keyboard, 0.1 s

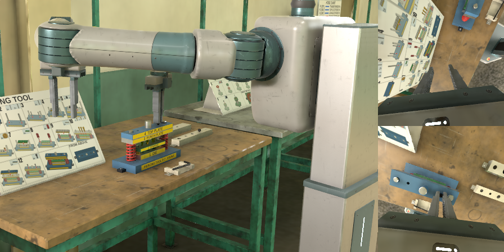R -103 428 1783, -1 100 0, 41 1 91, 10. L -378 349 1503, 0 100 0, 98 0 -19, 49. Base. Camera 579, 1 24 97, 100 -3 0

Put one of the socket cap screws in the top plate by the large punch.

R> e12 x10
